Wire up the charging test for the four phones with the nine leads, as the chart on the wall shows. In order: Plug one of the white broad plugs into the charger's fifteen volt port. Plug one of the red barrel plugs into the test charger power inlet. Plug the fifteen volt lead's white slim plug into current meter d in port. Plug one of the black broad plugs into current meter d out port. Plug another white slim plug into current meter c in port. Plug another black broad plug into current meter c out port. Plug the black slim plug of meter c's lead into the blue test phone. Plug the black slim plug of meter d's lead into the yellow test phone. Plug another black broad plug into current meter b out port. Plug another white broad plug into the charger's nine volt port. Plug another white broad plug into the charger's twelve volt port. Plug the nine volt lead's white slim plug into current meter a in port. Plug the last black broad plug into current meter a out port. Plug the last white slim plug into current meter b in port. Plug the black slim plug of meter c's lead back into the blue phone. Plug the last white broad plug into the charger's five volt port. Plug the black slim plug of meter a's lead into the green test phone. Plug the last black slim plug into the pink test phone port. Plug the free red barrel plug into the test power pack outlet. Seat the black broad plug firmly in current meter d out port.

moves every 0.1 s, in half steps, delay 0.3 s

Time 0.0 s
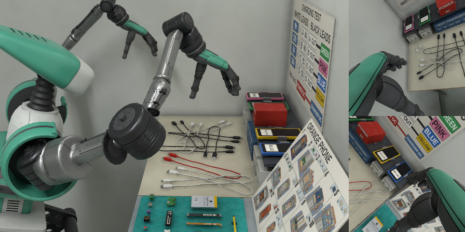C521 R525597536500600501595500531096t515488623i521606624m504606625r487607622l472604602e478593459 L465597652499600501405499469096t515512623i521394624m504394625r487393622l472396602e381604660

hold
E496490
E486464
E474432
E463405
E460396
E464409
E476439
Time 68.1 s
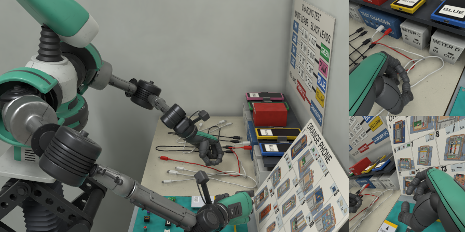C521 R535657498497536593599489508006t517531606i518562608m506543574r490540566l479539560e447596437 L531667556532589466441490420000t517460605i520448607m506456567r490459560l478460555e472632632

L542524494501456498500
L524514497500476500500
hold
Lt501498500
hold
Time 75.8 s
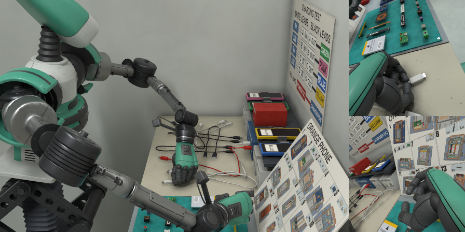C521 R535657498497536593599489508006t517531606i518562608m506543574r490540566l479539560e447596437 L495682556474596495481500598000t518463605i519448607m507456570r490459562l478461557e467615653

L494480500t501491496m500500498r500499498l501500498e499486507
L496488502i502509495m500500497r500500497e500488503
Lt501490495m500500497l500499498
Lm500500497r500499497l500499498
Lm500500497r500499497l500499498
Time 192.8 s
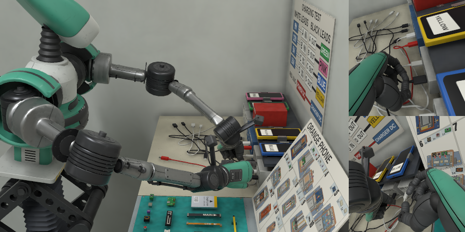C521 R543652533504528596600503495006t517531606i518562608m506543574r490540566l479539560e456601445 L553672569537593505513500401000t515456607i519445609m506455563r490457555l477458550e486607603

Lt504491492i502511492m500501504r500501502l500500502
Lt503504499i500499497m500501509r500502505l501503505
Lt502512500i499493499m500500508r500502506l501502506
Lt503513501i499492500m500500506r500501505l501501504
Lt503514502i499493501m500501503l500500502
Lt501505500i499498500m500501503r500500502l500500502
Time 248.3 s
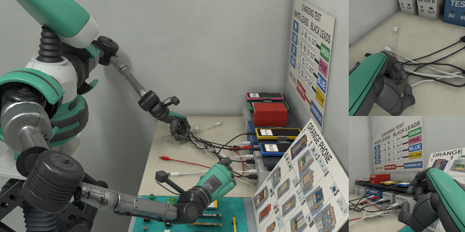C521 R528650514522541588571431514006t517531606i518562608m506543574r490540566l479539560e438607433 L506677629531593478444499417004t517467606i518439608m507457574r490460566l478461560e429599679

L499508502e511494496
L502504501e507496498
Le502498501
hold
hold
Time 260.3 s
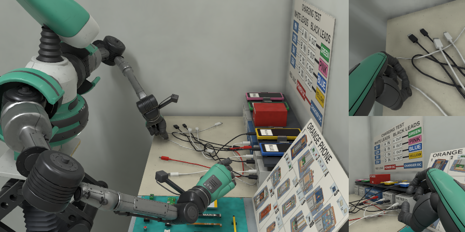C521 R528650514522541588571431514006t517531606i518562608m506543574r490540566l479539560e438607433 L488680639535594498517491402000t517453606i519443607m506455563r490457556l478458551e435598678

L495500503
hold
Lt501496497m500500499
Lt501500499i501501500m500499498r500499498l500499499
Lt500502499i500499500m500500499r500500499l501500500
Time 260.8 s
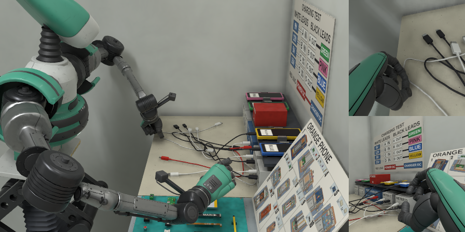C521 R528650514522541588571431514006t517531606i518562608m506543574r490540566l479539560e438607433 L484680641534594502530491405000t517454606i519443607m506455563r490457556l478458551e433598678

Lt500508500i500497501m500501505r500503503l500501501
Lt500512502i499495501m500501507r500501507l501502506
Lt500512501m500501511r500502508l501502508
Lt500507501m500501508r500501505l501502507
Lr500500502
Li500501500r500500502
Lr500500502l500500501
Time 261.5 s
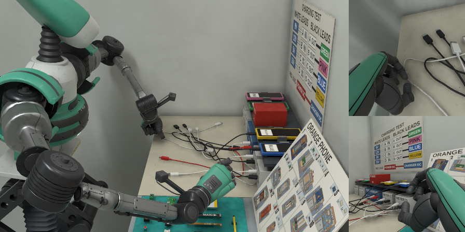C521 R528650514522541588571431514006t517531606i518562608m506543574r490540566l479539560e438607433 L484680641534594502530491405002t517465607i518439608m506456569r490459561l479460555e433598678

L513490488500506500500
L530480471501516498500r500500502
L549480449501532496500
L561488431501550493500r500500501
L567496428500560494500
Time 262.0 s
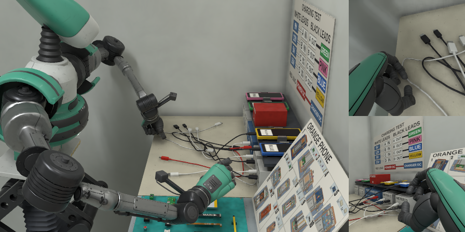C521 R528650514522541588571431514006t517531606i518562608m506543574r490540566l479539560e438607433 L486678639534594501526491404005t517468607i518439608m506457574r490460565l479461560e434598678

L563502438500562497500
L550504456500552497500
L535504472500540497500
L519504484498524499500
L507502495
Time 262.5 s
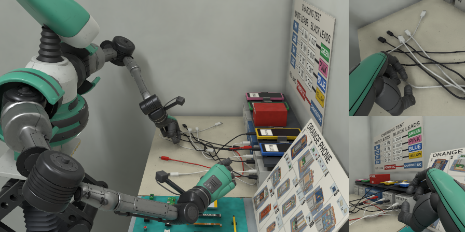C521 R528650514522541588571431514006t517531606i518562608m506543574r490540566l479539560e438607433 L502677622534593485479491403005t517468607i518439608m506457574r490460566l479461560e445598674

hold
hold
L506510500503500500500
L510518501504500498500e523498488
L507520501
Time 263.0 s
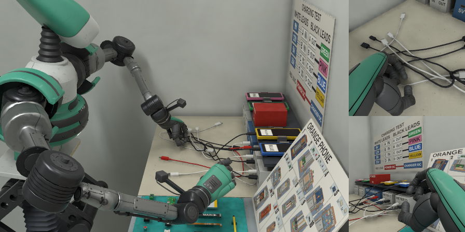C521 R528650514522541588571431514006t517531606i518562608m506543574r490540566l479539560e438607433 L505677619532592479465491407005t517468607i518439608m506457574r490460566l479461560e445598674

L503514500
L498512499
L500508500
L499506502
hold
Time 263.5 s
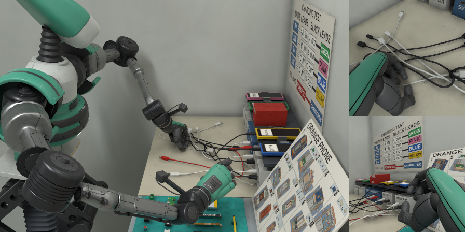C521 R528650514522541588571431514006t517531606i518562608m506543574r490540566l479539560e438607433 L507681619533592481465493406005t517468607i518439608m506457574r490460566l479461560e449598672

Li499499501
Lt500499499
Lt500497499i500501501
Lt500495500i500504501
hold
Li500504501
Li500504501
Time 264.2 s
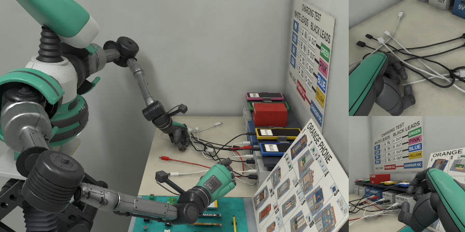C521 R528650514522541588571431514006t517531606i518562608m506543574r490540566l479539560e438607433 L507682619533592481465493406003t518467606i518440607m507457574r490460566l479461560e449598672

Lt500499500i500504501
Lt500498500i501504501
Lt500497500i501504500
Lt500496500i501504500
Li500504499
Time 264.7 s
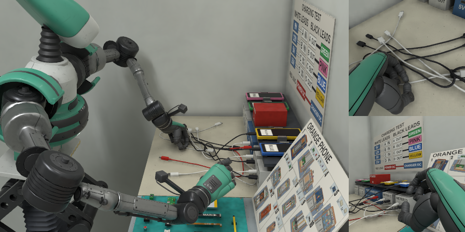C521 R528650514522541588571431514006t517531606i518562608m506543574r490540566l479539560e438607433 L507682619533592481465493406000t518462606i519446607m507457574r490460566l479461560e449598672

Lt500499499i500502499
Lt500494496i501506496m500500498r500500498l500500498
Lt501490494i502509494m500500497r500500497
Lt501488493i502510493m500500497l501500497
Lm500500497r500500497
Li502510494m500500497r500500497l501499497
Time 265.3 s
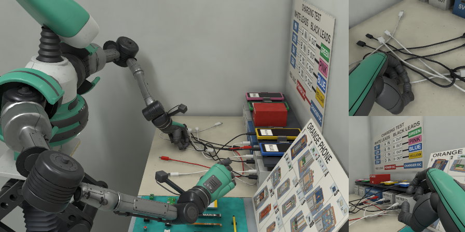C521 R528650514522541588571431514006t517531606i518562608m506543574r490540566l479539560e438607433 L507682619533592481465493406000t518462606i520449607m507457573r490460565l479461559e449598672

Lm500500497
Lm500500497r500500497l500500498
Lm500500497l500500498
Lm500500497r500499497l500500498
Lm500500497l500499498
L500504500r500499498l500499498
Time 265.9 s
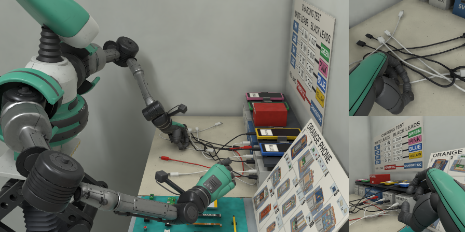C521 R528650514522541588571431514006t517531606i518562608m506543574r490540566l479539560e438607433 L507682619533592481465493406000t518461606i520449607m507457567r490460560l479460554e449599672

L496502502m500499498r499499498
L489496507l500499499
L481490510499498502500m500499499
L478490513499494502500t501490494i502509494r500499499
L482492511499494502500t500493496i501506496
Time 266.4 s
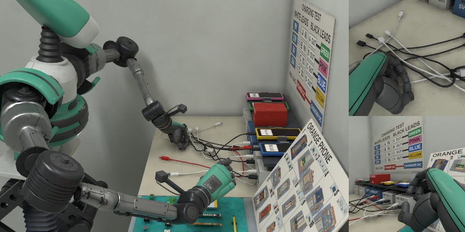C521 R528650514522541588571431514006t517531606i518562608m506543574r490540566l479539560e438607433 L506682619533592481465493406000t518461606i520449607m507456563r490458557l478459552e449599672

L490496505t500495497i501505497r500499499
hold
hold
L499500502
L493500505500498500500
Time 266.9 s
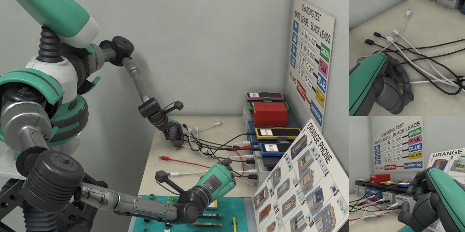C521 R528650514522541588571431514006t517531606i518562608m506543574r490540566l479539560e438607433 L502680622533593481468492405000t518462606i519449608m507455563r490457556l478458551e444598674

L489500507500496500500
L489498507500496500500
L489498507500496500500
L491500508499496502500
L491500508499496502500
L491498508500496500500
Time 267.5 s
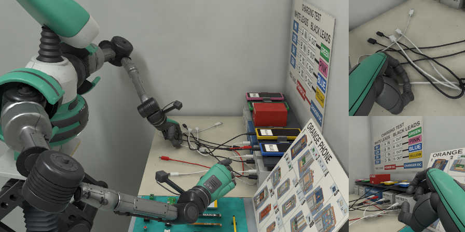C521 R528650514522541588571431514006t517531606i518562608m506543574r490540566l479539560e438607433 L501680623533593482470492405000t518462606i519449608m507455563r490457556l478458551e442598675

L489498507500496500500
L489498507500496500500
L491498508500496500500
L491500508500496500500
L490500505502496501500
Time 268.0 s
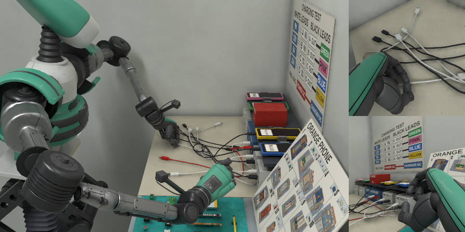C521 R528650514522541588571431514006t517531606i518562608m506543574r490540566l479539560e438607433 L498680625533593483474491404000t518462606i519449608m507455563r490457556l478458551e440599676

L490500505502496501500
L491498508500496500500
L491498508499494502500
L489498507
L495500503500498500500
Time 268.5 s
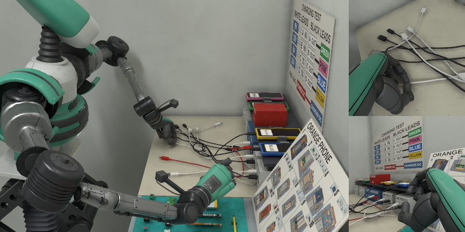C521 R528650514522541588571431514006t517531606i518562608m506543574r490540566l479539560e438607433 L496680626533593484478492403000t518462606i519449608m507455563r490457556l478458551e438599676

hold
hold
L497498500500498500500
L490498502502492501500
L483500504500486503500
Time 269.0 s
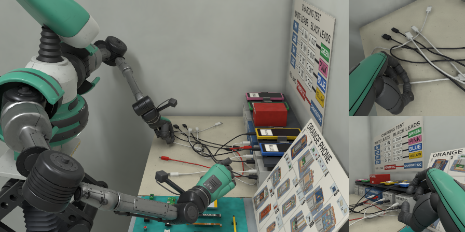C521 R528650514522541588571431514006t517531606i518562608m506543574r490540566l479539560e438607433 L494680628534593485481491402000t518462606i519449608m507455563r490457556l478458551e436599677

L479500506500482503500
L479500506500482506500
L479500506500482506500
L479502506500482503500
L479502506500482503500
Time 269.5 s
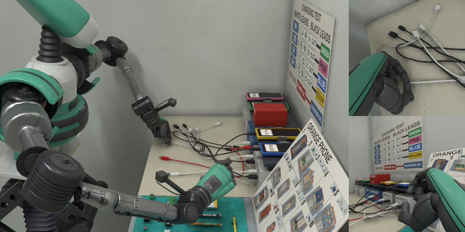C521 R528650514522541588571431514006t517531606i518562608m506543574r490540566l479539560e438607433 L491680629533594488490491401000t518462606i519449608m507455563r490457556l478458551e437599677

L479500509500482506500
L479500509500482506500
L478500507499480504500
L479500506499480504500
L479500506499482504500
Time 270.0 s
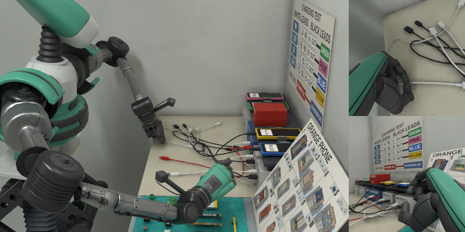C521 R528650514522541588571431514006t517531606i518562608m506543574r490540566l479539560e438607433 L486680631531595494507491401000t518462606i519449608m507455563r490457556l478458551e439599676

L479502506499482504500
L479500506499482504500
L481500507500482503500
L482500506500484503500
L489500504500490503500
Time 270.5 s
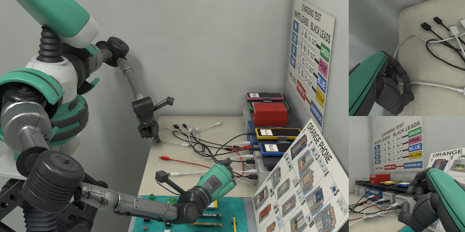C521 R528650514522541588571431514006t517531606i518562608m506543574r490540566l479539560e438607433 L480680633528596498524491403000t518462606i519449608m507455563r490457556l478458551e438599676

L496500502
hold
hold
Lt500495498i500504498m500500501r500500501
Lt500500499i500498499m500502503r500501504l501502502
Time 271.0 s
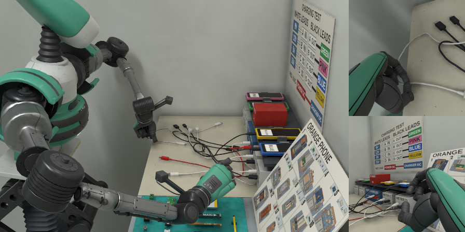C521 R528650514522541588571431514006t517531606i518562608m506543574r490540566l479539560e438607433 L476680634526597501535492407000t518462606i519449608m507455563r490457556l478458551e438599676

Lt500505500i499491500m500501506r500502508l500501504
Lt500507501i499489500m499501510r500501506l500502505
Lt500507501i499490501l500501504
Li499496500m500500505r500500502l500500502
Lt500501499r500500502l501500502
hold
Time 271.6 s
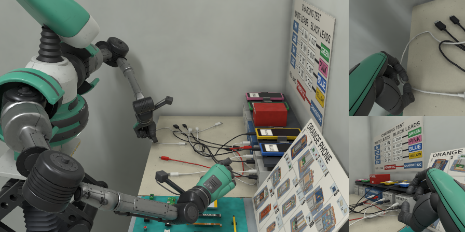C521 R528650514522541588571431514006t517531606i518562608m506543574r490540566l479539560e438607433 L476680634526597501535492407001t518465606i518441608m507457569r490459562l478460555e438599676

Lr500500502
Lr500501501l500500502
L508486499500502500500r500501501
L525460495498510499500
L549436492500518497500
L573426489500526494500
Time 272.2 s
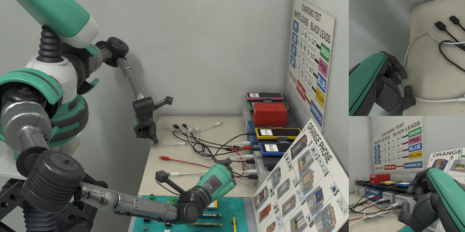C521 R528650514522541588571431514006t517531606i518562608m506543574r490540566l479539560e438607433 L476680634526597501535492407006t518468606i518437608m507457574r490459566l479461559e438599676

L592438484500534494500e522478493
L609466483500540494500e533482489
L618486482498542493500e541484483
L621498482497544492500e537492482
L623498482497544492500e537494482
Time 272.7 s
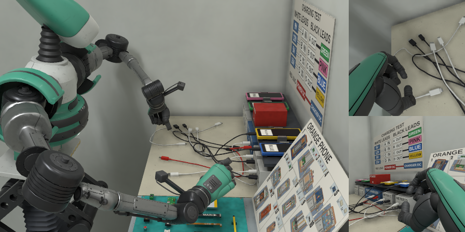C521 R528650514522541588571431514006t517531606i518562608m506543574r490540566l479539560e438607433 L494665631528596494512490401006t518468606i518437608m507457574r490460566l478461560e439596676

L621500482497544492500e538490480
L619508481497544492500e541496477
L618518482497542492500
L601528486495536493500
L574530490497528495500
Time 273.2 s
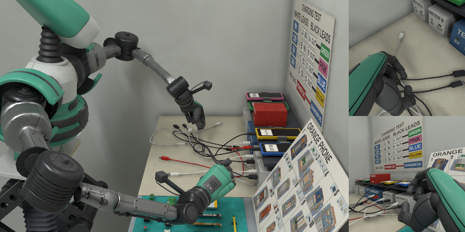C521 R528650514522541588571432514006t517531606i518562608m506543574r490540566l479539560e438608433 L527665625529594480472488405006t518468606i518437608m507457574r490460566l478461560e450593671

L543524492498518496500
L518512497
L503504500
hold
hold
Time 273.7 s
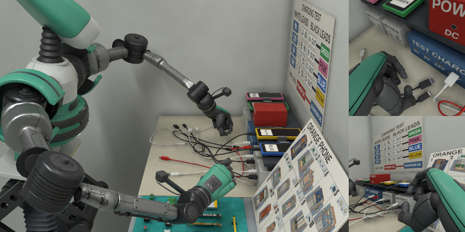C521 R528650514522541588571431514006t517531606i518562608m506543574r490540566l479539560e438608433 L547671622525592471448488415006t518468606i518437608m507457574r490460566l478461560e460594665

hold
L500500500498520499500t500503500i500498500
L502500501498540499500
L500500503500544500500
L500498503500536500500
